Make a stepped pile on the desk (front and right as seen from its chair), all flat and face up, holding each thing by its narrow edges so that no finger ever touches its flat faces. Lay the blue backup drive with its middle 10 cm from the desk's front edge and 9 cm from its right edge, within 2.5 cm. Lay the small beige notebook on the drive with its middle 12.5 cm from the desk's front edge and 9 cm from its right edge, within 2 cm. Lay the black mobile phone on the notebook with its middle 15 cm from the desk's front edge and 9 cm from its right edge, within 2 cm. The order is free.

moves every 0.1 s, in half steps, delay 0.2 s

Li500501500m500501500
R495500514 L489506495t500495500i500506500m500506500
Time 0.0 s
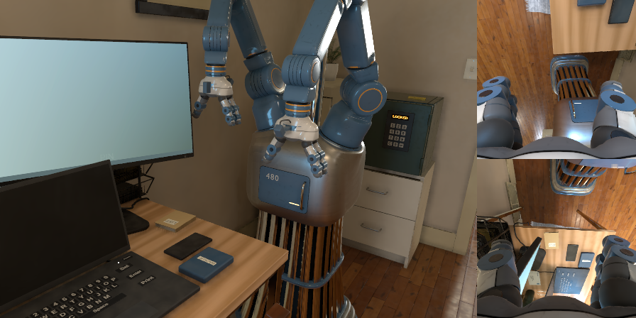C517 R484556533500600500584500445115t500428616i515570617m485570617e490460599 L536571474500600500416500555115t500572616i515429617m485429617e568465522

R489500534 L473518483t500488500i500512500m500512500
R478498558 L452532471497500500500t500488500i500511500m500511500
R469498579 L433544460496500502500t500497501i500501500m500501500
R466500589 L423550453496500502500t500489502i500509501m500509501
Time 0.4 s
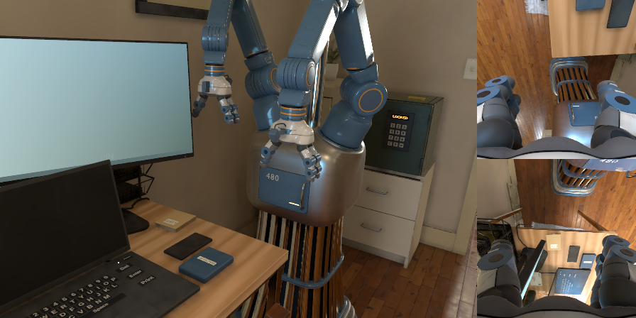C517 R482556538500600500584500446115t500428616i515570617m485570617e492460601 L532574472500600500416500555104t500565617i515438618m485438618e565467521

R468500587 L420554451498500503500t500498499i500502499m500502499
R474500572 L420554451497500505500t500492501i500507501m500507501
R482500553 L420552451495500504500t500483500i500513501m500513501
R488500531 L420552451495500504500t500502499i500500499m500500499
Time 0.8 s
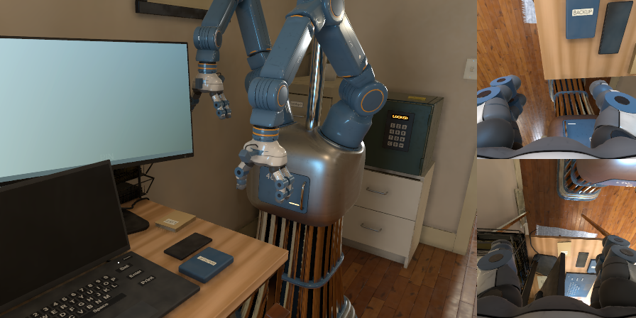C517 R475556557500600499584500445115t500428616i515570617m485570617e500458614 L515585462499600498416500555091t500557617i515444618m485444618e551479513

R495500511 L419554452495500504500t500496500i500505500m500505500
R499498502 L420554451t500510498i500493499m500493499
L421556449496500502500i500494499m500494499
L432564457495500504500
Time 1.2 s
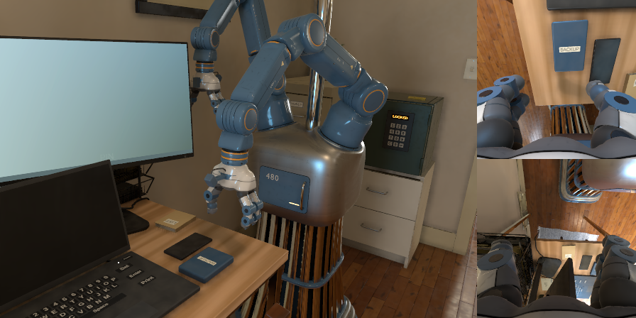C517 R473556562500600500584500445115t500428616i515570617m485570617e504458619 L497597451497600495416500555081t500552618i515449618m485449618e539498506

L445574466
L466568479498500503500
L487554491496500502500
R502500501 L497532498
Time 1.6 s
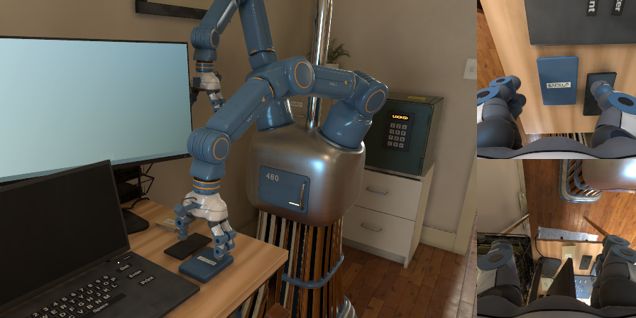C517 R473556562500600500584500445115t500428616i515570617m485570617e504458619 L484612443496600493416500555093t500559616i515443618m485443618e533523500

hold
L498500499499500502500
hold
hold
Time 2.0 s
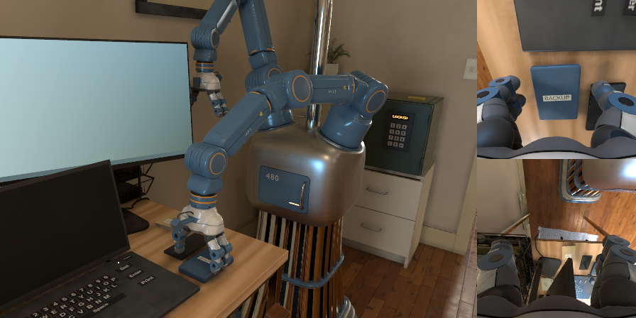C517 R473556562500600500584500445115t500428616i515570617m485570617e504458619 L483618442495600492416500555093t500559616i515443617m485443617e533531499

L500502500
L501506498
L501508498
L501510498
L501510498
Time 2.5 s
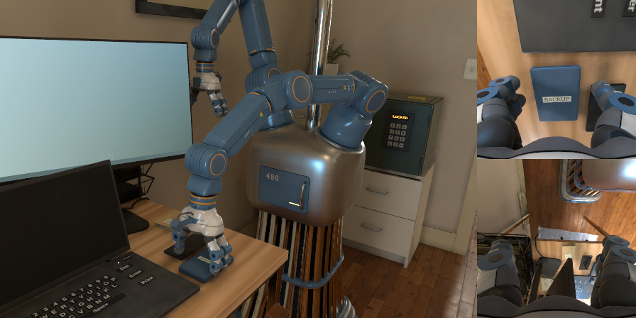C517 R473556562500600500584500445115t500428616i515570617m485570617e504458619 L483619442495599491416500555094t500559616i515443617m485443617e533532499

L500510500
L500510500
L502512501
L502512501
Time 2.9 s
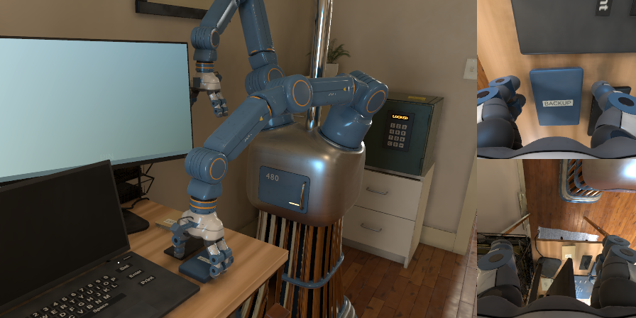C517 R473556562500600500584500445115t500428616i515570617m485570617e504458619 L483621442495599492416500555094t500559616i515443617m485443617e533534498

L500510500
L500510500
L500510500
L500510500
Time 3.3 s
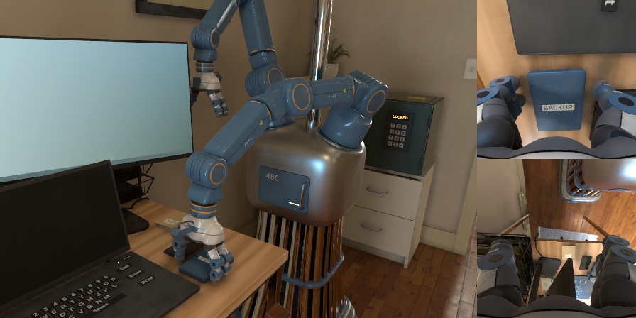C517 R473556562500600500584500445115t500428616i515570617m485570617e504458619 L483624442495600492416500555094t500559616i515443617m485443617e533537498

L500508500
L502498501
hold
hold
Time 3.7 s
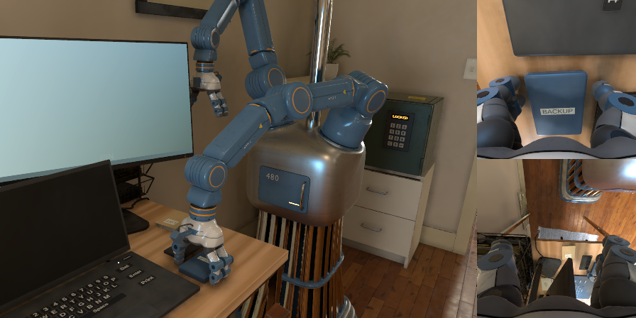C517 R473556563500600500584500445115t500428616i515570617m485570617e504458619 L483625442495599491416501555094t500559616i515443617m485442617e533539498

hold
L500500500
hold
Lt500497500i500503500m500504500
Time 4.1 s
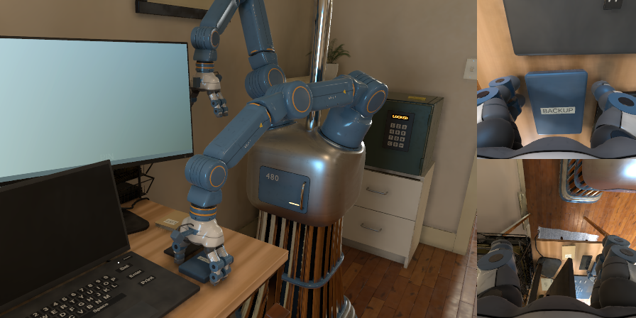C517 R473556562500600500584500445115t500428616i515570617m485570617e504458619 L483625442495599491416500555094t500559616i515443617m485442617e533538498

Lt500492500i500509500m500509500
Lt500489500i500512500m500512500
Lt500489500i500512500m500513500
Lt500489500i500511500m500512500
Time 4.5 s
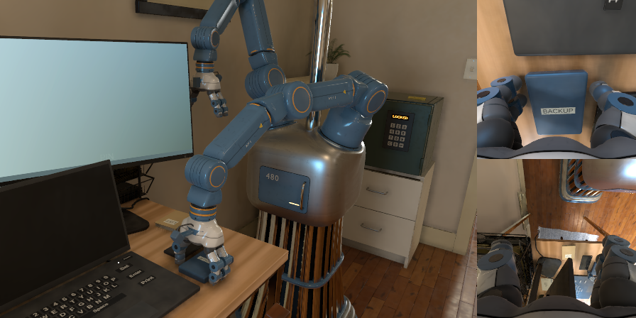C517 R473556562500600500584500445115t500428616i515570617m485570617e504458619 L483625442495599491416500555085t500555616i515447617m485446617e533538498

Lt500498500i500502500m500501500
Lt500493500i500506500m500505500
Lt500487499i500510499m500509500
Lt500486499i500511499m500510500
Lt500485498i500513499m500512499
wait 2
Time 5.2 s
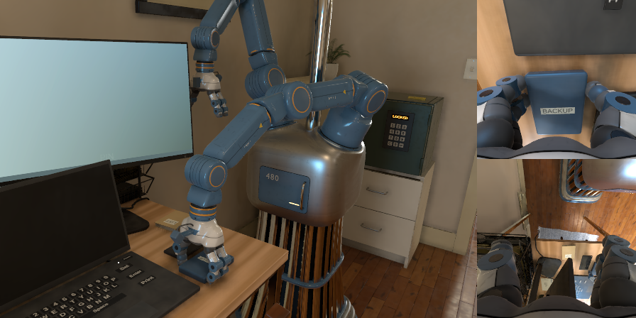C517 R473556562500600500584500445115t500428616i515570617m485570617e504458619 L483625442495600491416501555074t500549616i515452617m485452617e533538498

Lm500513499
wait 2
L499482502
L502468504502506501500
L507464510502524501500
L514472522500544500500
L521484532500558500500
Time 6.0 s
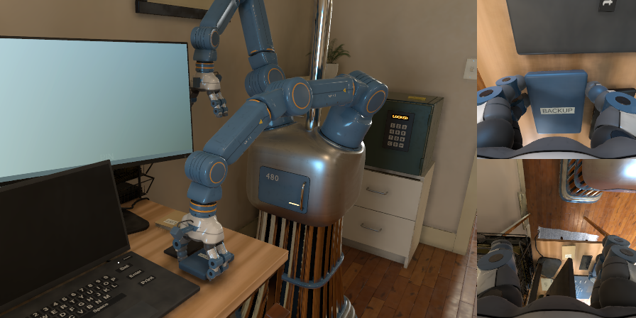C517 R473556562500600500584500445115t500428616i515570617m485570617e504458619 L483622442495600492417500556074t500549616i515452617m485452617e533534498

L526496540500566500500
L526500543500568500500
L526502543500568500500
L528502544500568500500
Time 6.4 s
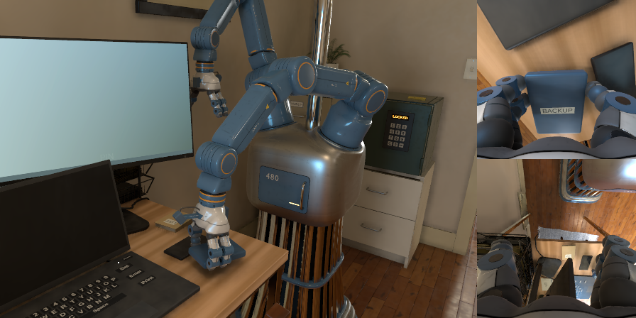C517 R473556562500600500584500445115t500428616i515570617m485570617e504458619 L487619448492599495447500585074t500549616i515452617m485452617e535521498

L528502544501568498500
L527502541501568498500
L527504541501566498500
L524504539502562501500
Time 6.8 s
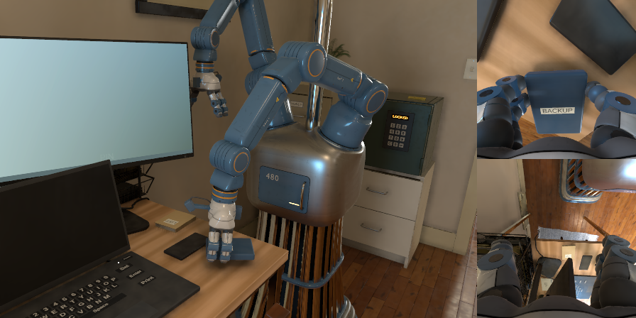C517 R473556562500600500584500445115t500428616i515570617m485570617e504458619 L493619458490599499496500600074t500549616i515452617m485452617e540512496

L523502533502556501500
L519500525500542500500
L512500518501530498500
L505500511501516498500
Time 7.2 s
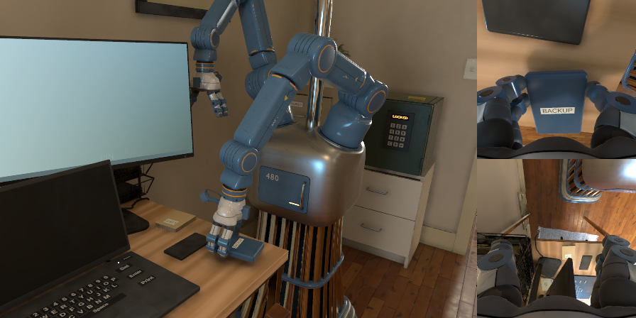C517 R473556562500600500584500445115t500428616i515570617m485570617e504458619 L498620466490599505542500591074t500549616i515452617m485452617e545508493

hold
hold
hold
L500504500
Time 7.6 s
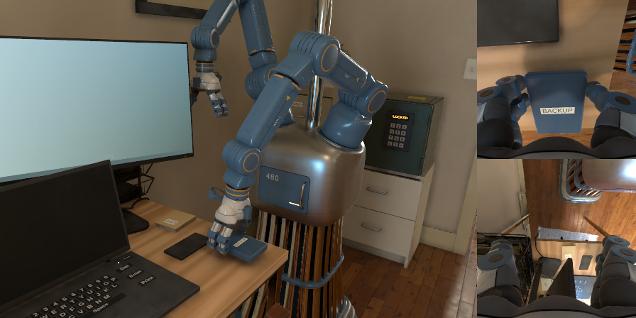C517 R473556562500600500584500445115t500428616i515570617m485570617e504458619 L500621469492599506555499584074t500549616i515452617m485452617e546507493

L500510500
L500514500
L500514500497500500500
L502510501
L502504501
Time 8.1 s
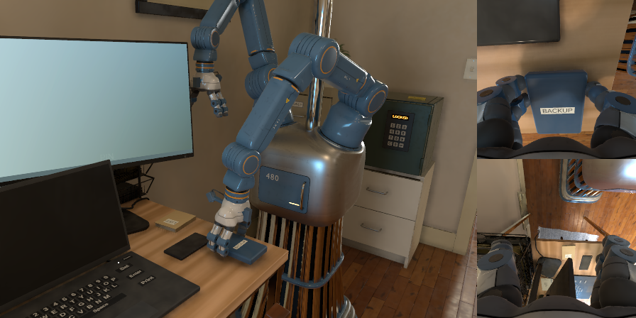C517 R473556562500600500584500445115t500428616i515570617m485570617e504458619 L500623469492599506554499584074t500549616i515452617m485452617e545509492

hold
hold
Lt500489499i500510499m500509499
Lt500496500i500504500m500503500
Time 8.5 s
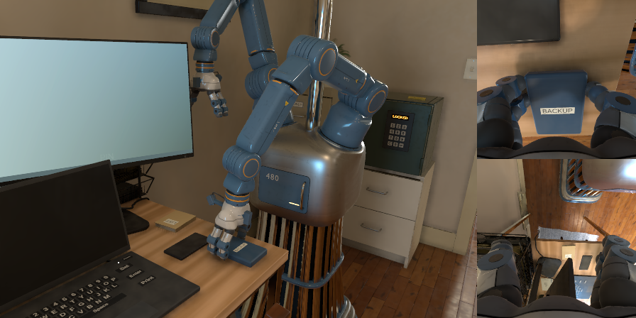C517 R473556562500600500584500445115t500428616i515570617m485570617e504458619 L500625469491600505554500584075t500549616i515452617m485452617e545510493

Lt500501500i500499500m500499500
L500494500t500501500m500499500
L499478502500496500500t500502500i500498500m500498500
L494464505501490498500t500502500i500498500m500498500
L476464520500468497500t500505500i500494500m500494500
L454476534500444497500t500508500i500492500m500492500
L440488543500434497500
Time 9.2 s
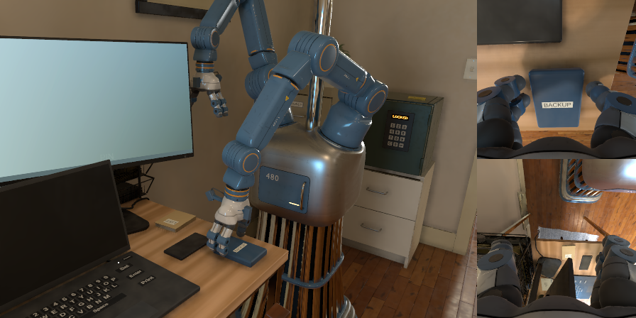C517 R473556562500600500584500445115t500428616i515570617m485570617e504458619 L499620469492600505551500586079t500552616i515450617m485450617e545507494

L438498547498432496500
L438502547499432494500
L438502547501432496500
L438502547501432496500
